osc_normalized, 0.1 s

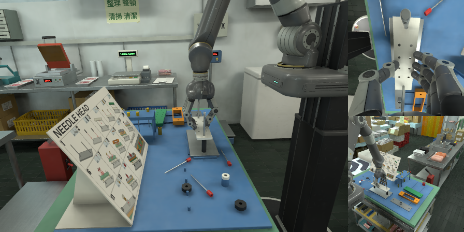R 443 55 112, 0 0 -100, 100 1 0, 33, tips 0 -29 176, 30 26 179, 0 26 178, -30 26 178. Base. Camera 541 902 458, 1 -94 -35, -100 0 -3

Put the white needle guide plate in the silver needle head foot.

[0.000, 0.000, 0.000, 0.000, 0.000, 0.000, 0.77, 0.000, 0.000, 0.000, 0.000, 0.000, 0.000, 0.000, 0.000, 0.000, 0.000, 0.000, 0.000, 0.000, 0.000, 0.000]
